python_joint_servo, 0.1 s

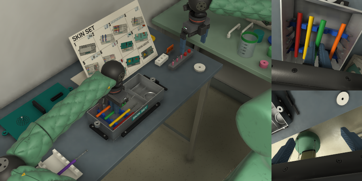R joints 101 65 -89 116 98 -97 51, 678 -354 239, 0 0 -100, 0 -100 0, 110. L joints 79 33 -83 109 -99 94 -3, 707 27 63, 0 0 -100, 98 19 0, 9. Torso joints 645. Camera -65 519 1099, 56 -43 -71, -60 -80 1
right.servo_j([1.754, 1.129, -1.552, 2.017, 1.716, -1.700, 0.898])
right.gripper.move(0.110)
left.servo_j([1.376, 0.571, -1.444, 1.906, -1.728, 1.637, -0.058])
left.gripper.move(0.009)
torso.move(0.645)

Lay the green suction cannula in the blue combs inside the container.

left.servo_j([1.373, 0.571, -1.446, 1.905, -1.731, 1.635, -0.059])
left.gripper.move(0.007)
